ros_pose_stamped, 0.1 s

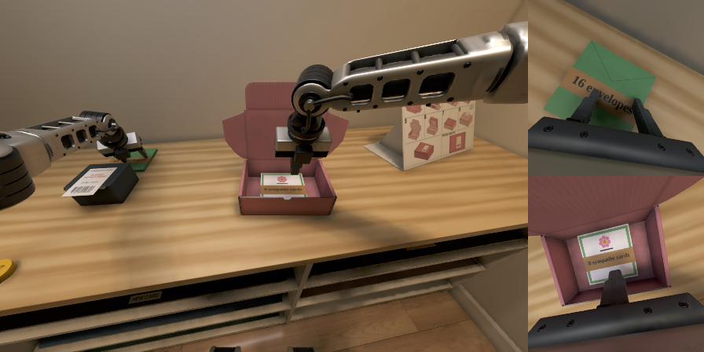R 483 -79 122, 26 0 -96, 0 -100 0, 0. L 680 491 28, 49 21 -84, 41 -91 1, 60. Base. Head 0 40. Camera 125 0 402, 76 0 -65, 0 -100 0
right_pose: {position: {x: 0.4827, y: -0.0790, z: 0.1222}, orientation: {x: -0.991, y: 0.000, z: -0.133, w: 0.001}}
right_gripper: {position: 0.0000}
left_pose: {position: {x: 0.6801, y: 0.4910, z: 0.0275}, orientation: {x: -0.939, y: -0.201, z: -0.273, w: 0.056}}
left_gripper: {position: 0.0599}
base: {forward: 0.0000, left: 0.0000, turn_left: 0.000}
head: {pan: 0.001, tilt: 0.701}

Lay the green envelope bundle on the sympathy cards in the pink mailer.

right_pose: {position: {x: 0.4828, y: -0.0789, z: 0.1221}, orientation: {x: -0.991, y: -0.001, z: -0.133, w: 0.001}}
left_pose: {position: {x: 0.6802, y: 0.4800, z: 0.0215}, orientation: {x: -0.939, y: -0.201, z: -0.272, w: 0.055}}
left_gripper: {position: 0.0600}
base: {forward: 0.0001, left: 0.0000, turn_left: 0.000}
